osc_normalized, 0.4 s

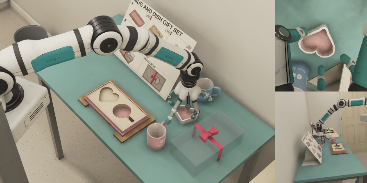R 560 -470 60, 0 0 -100, 53 85 0, 93, tips 0 -54 147, 113 -36 129, 32 44 147, -32 44 147, -113 -36 129. Base. Camera -552 -773 1402, 61 29 -74, 44 -90 1

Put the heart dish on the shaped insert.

[0.005, -0.003, -0.074, 0.000, 0.000, 0.000, -0.18, 0.000, 0.000, 0.000, 0.000, 0.000, 0.000, 0.000, 0.000, 0.000, 0.000, 0.000, 0.000, 0.000, 0.000, 0.000, 0.000, 0.000, 0.000]
